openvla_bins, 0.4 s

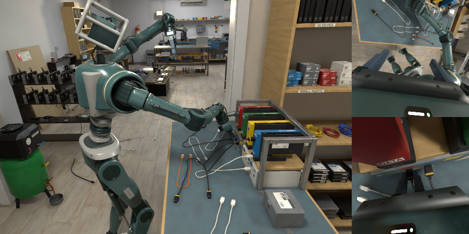R 333 119 1331, 52 79 33, -2 40 -92, 17. L -5 -355 1308, 18 98 -3, -10 -1 -99, 110. Base. Camera 1514, -3 -92 -39

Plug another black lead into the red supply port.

127 128 128 128 128 128 62 128 128 128 128 128 128 255 128 128 128
